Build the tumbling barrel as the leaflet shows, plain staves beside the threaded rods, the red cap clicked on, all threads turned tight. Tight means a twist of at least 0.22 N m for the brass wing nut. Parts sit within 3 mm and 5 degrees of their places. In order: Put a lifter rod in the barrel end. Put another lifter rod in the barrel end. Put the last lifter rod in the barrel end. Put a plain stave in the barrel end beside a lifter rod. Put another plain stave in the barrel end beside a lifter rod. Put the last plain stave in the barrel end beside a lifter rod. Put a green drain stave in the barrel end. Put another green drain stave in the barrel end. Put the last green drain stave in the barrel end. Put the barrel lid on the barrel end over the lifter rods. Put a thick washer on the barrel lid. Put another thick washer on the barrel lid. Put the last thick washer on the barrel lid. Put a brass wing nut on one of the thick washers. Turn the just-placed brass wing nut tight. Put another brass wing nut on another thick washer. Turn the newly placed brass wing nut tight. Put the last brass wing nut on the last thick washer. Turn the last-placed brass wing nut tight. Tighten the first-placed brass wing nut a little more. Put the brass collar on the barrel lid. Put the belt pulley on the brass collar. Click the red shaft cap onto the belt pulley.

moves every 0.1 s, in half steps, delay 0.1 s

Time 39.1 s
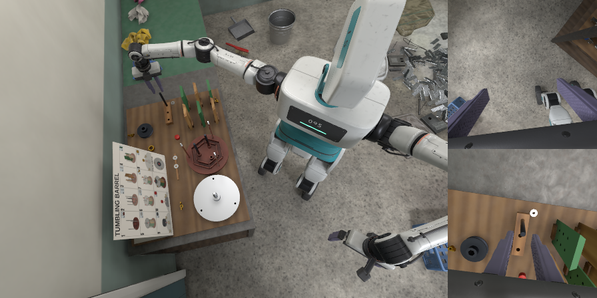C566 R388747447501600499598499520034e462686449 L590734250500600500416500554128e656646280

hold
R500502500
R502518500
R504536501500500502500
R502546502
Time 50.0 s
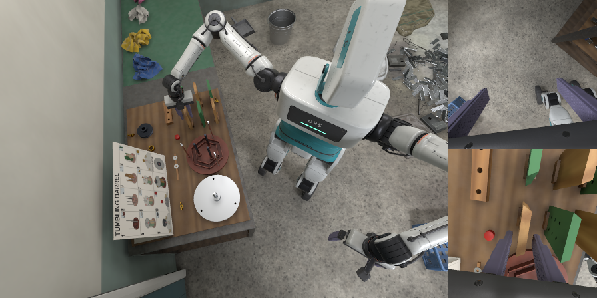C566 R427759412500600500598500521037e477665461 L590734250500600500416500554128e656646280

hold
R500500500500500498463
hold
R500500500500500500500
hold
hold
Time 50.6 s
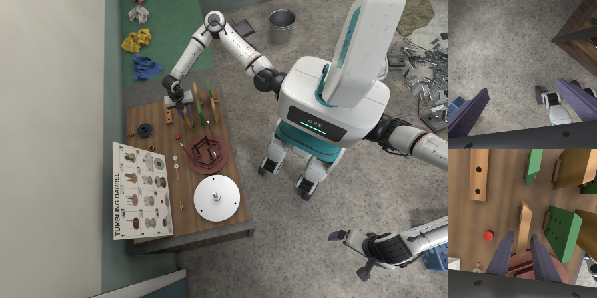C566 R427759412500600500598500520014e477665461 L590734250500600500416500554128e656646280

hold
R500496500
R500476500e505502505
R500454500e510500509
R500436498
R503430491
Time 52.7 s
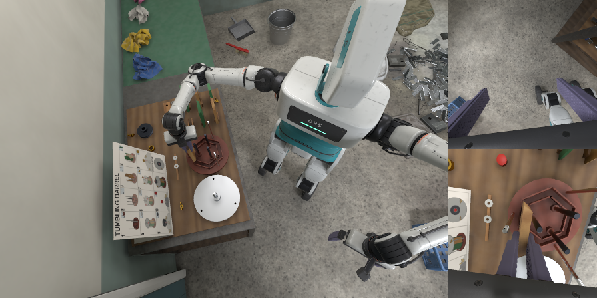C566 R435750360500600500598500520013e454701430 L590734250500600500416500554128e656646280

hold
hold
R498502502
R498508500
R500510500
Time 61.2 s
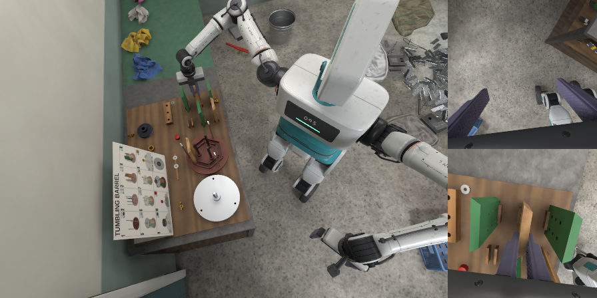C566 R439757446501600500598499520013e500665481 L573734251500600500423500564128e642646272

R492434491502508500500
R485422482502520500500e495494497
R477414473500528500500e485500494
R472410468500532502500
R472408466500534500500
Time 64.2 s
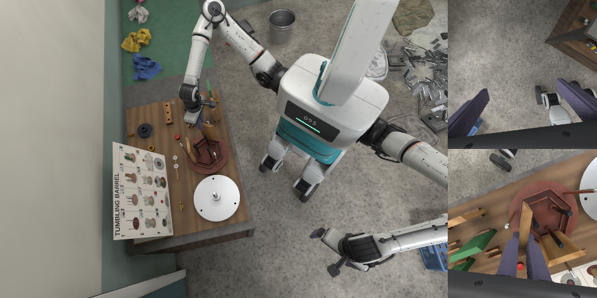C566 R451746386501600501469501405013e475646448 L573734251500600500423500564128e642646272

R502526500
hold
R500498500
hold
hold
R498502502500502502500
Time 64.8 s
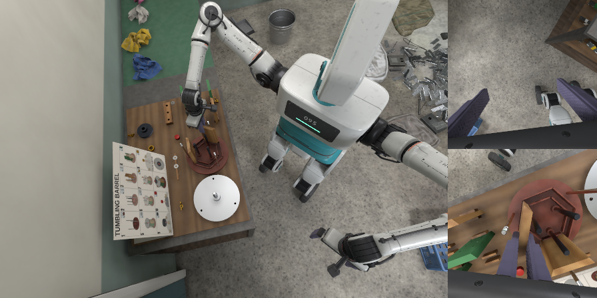C566 R451750386501600500469500405013e474647448 L573734251500600500423500564128e642646272

R498506502
R500508500
R502510500
R500510500
R500510502
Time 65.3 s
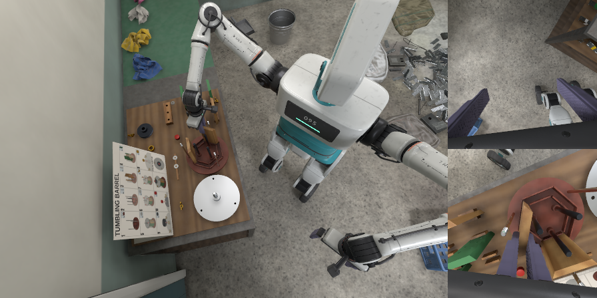C566 R451752386500600501468500405013e473647447 L573734251500600500423500564128e642646272

R500510500
R500512500
R500512500
R502510500
R502508500
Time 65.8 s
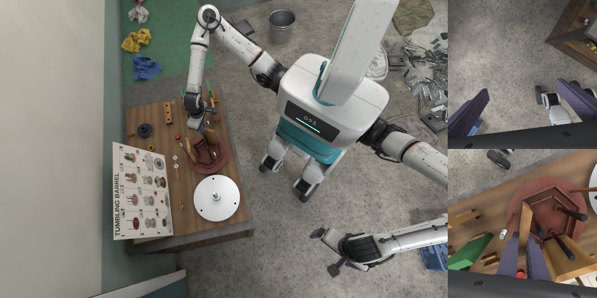C566 R451755386500600501468500405013e472648446 L573734251500600500423500564128e642646272

R500506500
hold
hold
R500500500
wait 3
R500500500500500500511
hold
hold
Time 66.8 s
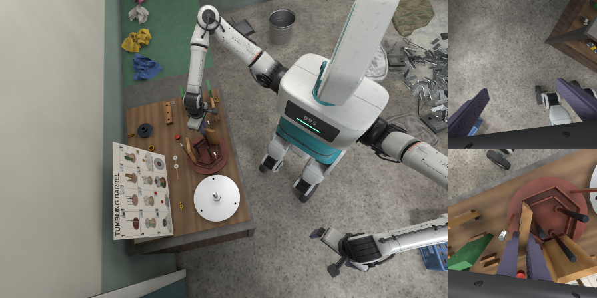C566 R451756386500600500468500405013e472648446 L573734251500600500423500564128e642646272

hold
hold
hold
R500490500
R500466500
R500444500
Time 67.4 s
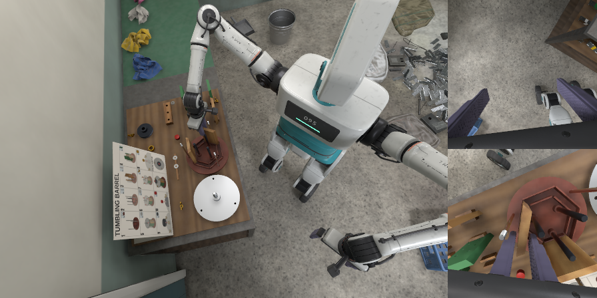C566 R451754386500600500468500405024e472648446 L573734251500600500423500564128e642646272

R500428500
R501420504500494500500
R504420512500478500500
R508432523500460500503
R511462531502444500500
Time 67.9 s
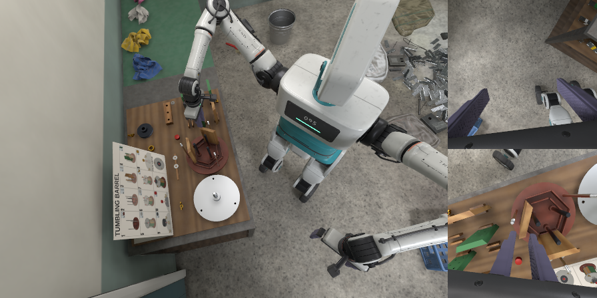C566 R452732389499600500484499401024e482643455 L573734250500600500423500564128e642646272

R512490536502434500504
R512500536502432498500
R514504536502432498500
R512508536500432500500
R513512538500432500504
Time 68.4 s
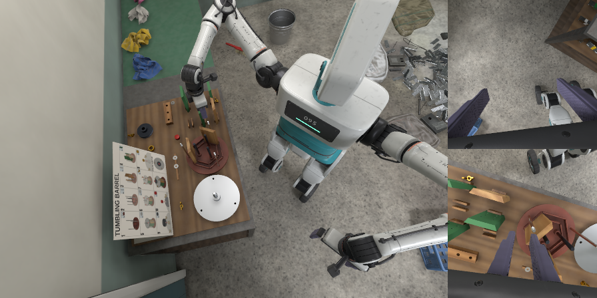C566 R456732399500600499546500411028e487651466 L573734251500600500423500564128e642646272

R513516538502432500500
R512520536502432500500
R512522536502432500500
R514522536500432500503
R515522538500432500500
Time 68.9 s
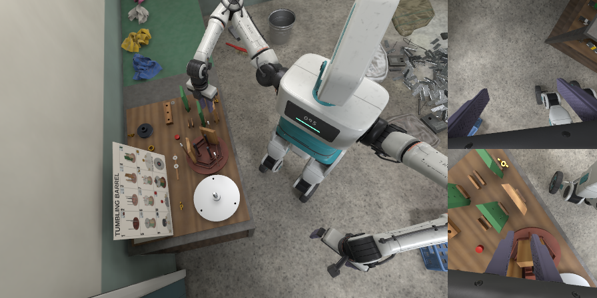C566 R459737409500600499590500457035e495654473 L573734251500600500423500564128e642646272

R512522536500432500500
R512524536502432500500
R510526535502438502503
R508530525500452500500
R507528517500468500500
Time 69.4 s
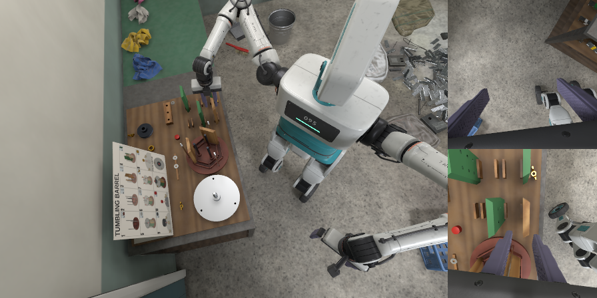C566 R462744418500600499599500514038e503656478 L573734251500600500423500564128e642646272

R503516508
R500504502
R500500500500500500500
hold
hold
R502518500502500500500
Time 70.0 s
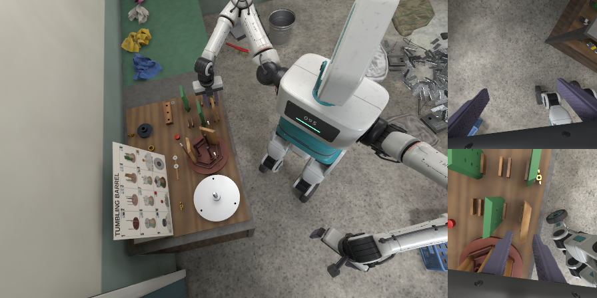C566 R463746419500600499598501520038e504656478 L573734251500600500423500564128e642646272

R504536501502500498500
R504546501
R500548500
R500540500
R500528500500500502462
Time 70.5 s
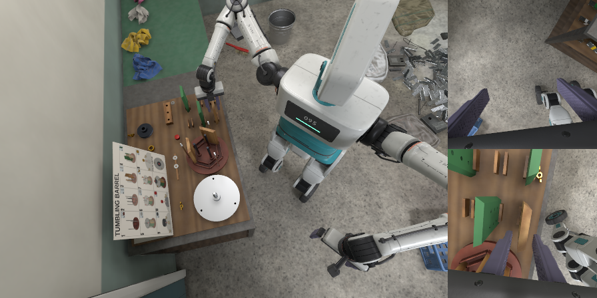C566 R463758419501600500598499520038e498658477 L573734251500600500423500564128e642646272

R500514500
R502504500500500500500
hold
hold
hold
R500494500
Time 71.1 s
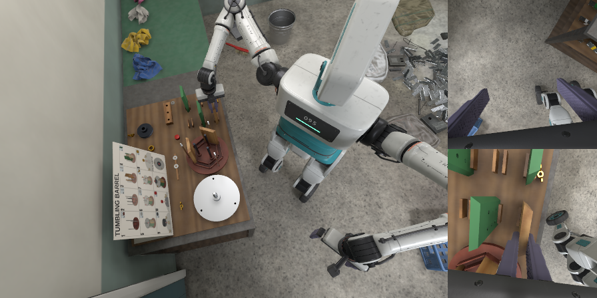C566 R463759419500600500598500520013e498658476 L573734251500600500423500564128e642646272

R500476500
R500452498500498500500
R500434490500490500500
R501424480500480500500
R501416469500470500500
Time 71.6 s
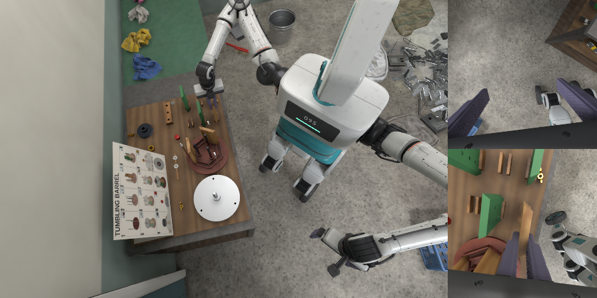C566 R464748418500600500597500526013e501656477 L573734251500600500423500564128e642646272

R500408464500464500500
R502406461500462498500e468518493
R502406461500462498500
R501408459500460500500
R501412455500456500500
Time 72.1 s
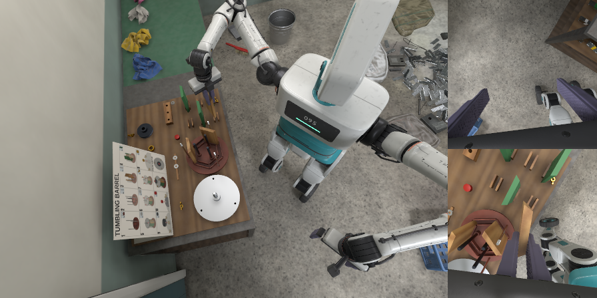C566 R464720407500600500580500560013e493660475 L573734251500600500423500564128e642646272

R501424447500448498500e446486456
R502440439500440498500e467448449
R503462433500436500500e471448446
R503482431498434500500e467466449
R501496433498434498500e469472448
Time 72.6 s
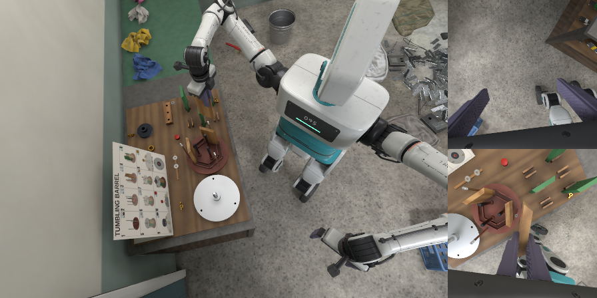C566 R465706390500600501535499594013e482651461 L573734250500600500423500564128e642645272

R501500433498434498500e475470447
R503502433498434500500e479470447
R503500433498436500500e483472446
R501500435498436498500e484474444
R501506435498434498500
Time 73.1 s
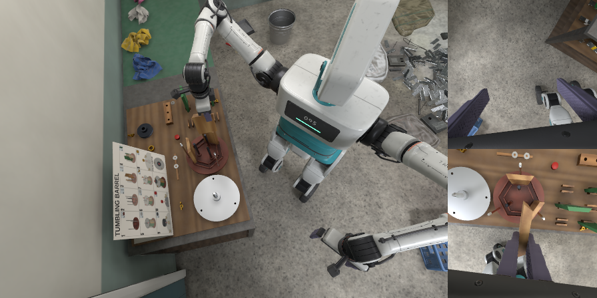C566 R465706372501600501474499596013e476642446 L573734251500600500423500564128e642646272

R501522435498436500500e474494443
R502542439498442500500e471504448
R501570457498458500500e471514462
R500592478498478500500
R499600492498492500500
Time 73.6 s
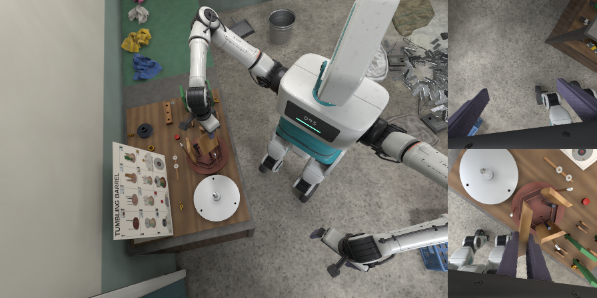C566 R466718359501600501435499576013e470642434 L573734250500600500423500564128e642645272

R500602500
R500600502
R500592502
R500574502
R500552500
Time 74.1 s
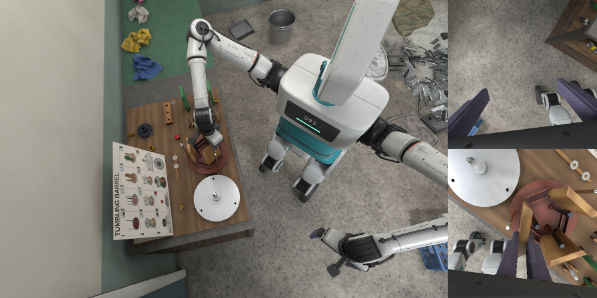C566 R466746359501600501433500575013e464650428 L573734251500600500423500564128e642646272

R500526500
hold
hold
hold
R500502502
R503506504498498500500
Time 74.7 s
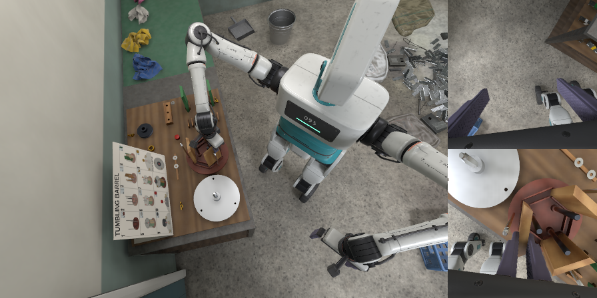C566 R466750359500600501434500575013e463650427 L573734251500600500423500564128e642646272

R502508502
R500508500
R500510500
R500512500
R500510500
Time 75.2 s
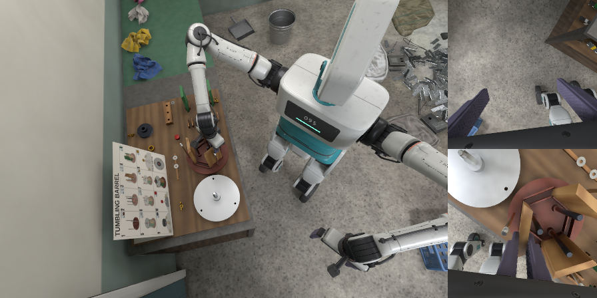C566 R466752359500600500433500574013e462651426 L573734251500600500423500564128e642646272

R500510500
R500510500
R500512500
R500510500
R500508500
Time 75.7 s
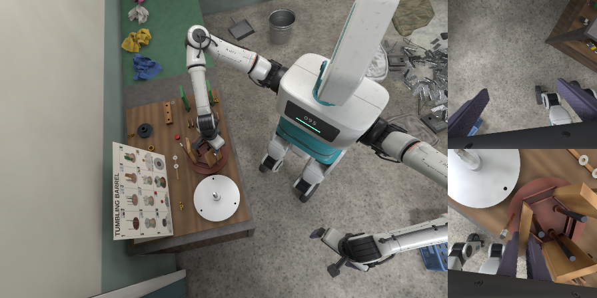C566 R466756359500600500433500574013e462652425 L573734251500600500423500564128e642646272

hold
hold
hold
R500502500500500500511
hold
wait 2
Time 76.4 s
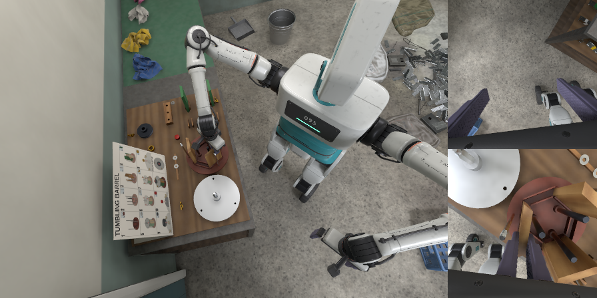C566 R466756359500600500433500574019e462652425 L573734251500600500423500564128e642646272

hold
hold
R500486500
R500462500
R498442500500502500500
R498430502
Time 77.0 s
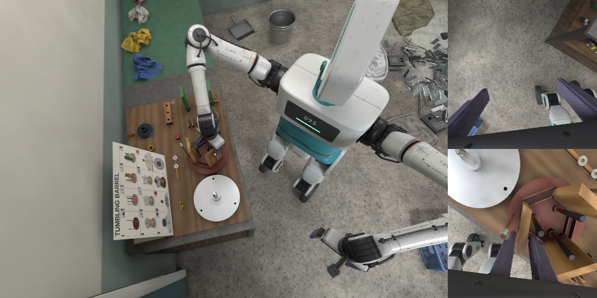C566 R466751359500600500433500574024e463650428 L573734251500600500423500564128e642646272

R477440508500516500500
R442464518500542500500
R418486528502560500503
R410496533502564500500
R418500540500564500505
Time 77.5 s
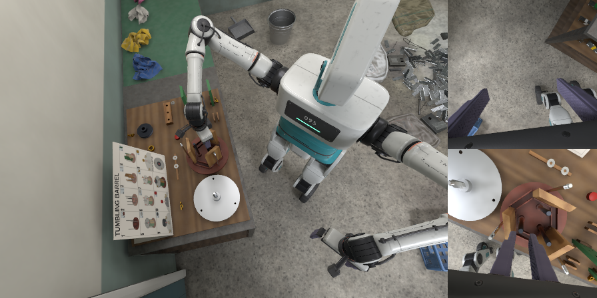C566 R453740364500600500462500592024e465651436 L573734251500600500423500564128e642646272

R425500549500566502500
R437502557502566502507
R454504566502564502500
R468504576500564502500
R479504581500564502500
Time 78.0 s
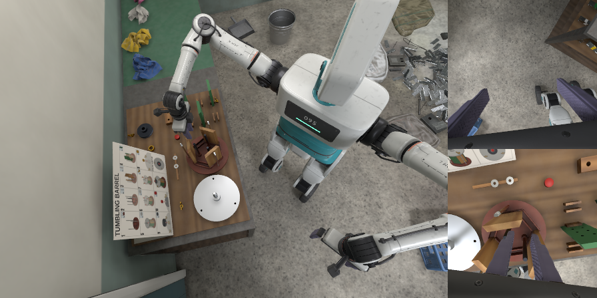C566 R436740380500600500523500597031e468658449 L573734250500600500423500564128e642646272

R487506581502564500503
R495506578502562500500
R503506579502562500500
R514506581502562502500
R526506583502564500503
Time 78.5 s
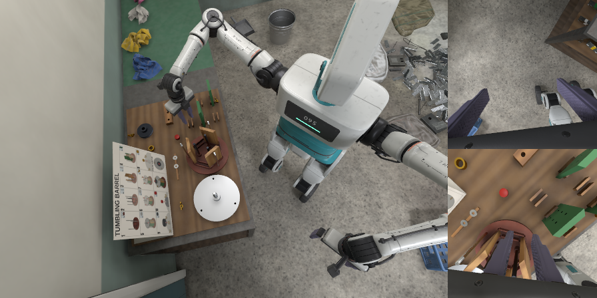C566 R434742399500600499570501571034e475661461 L573734251500600500423500564128e642646272

R536504581502564500500
R538510571502556500500
R531520552502542500500
R519522531502526498500
hold
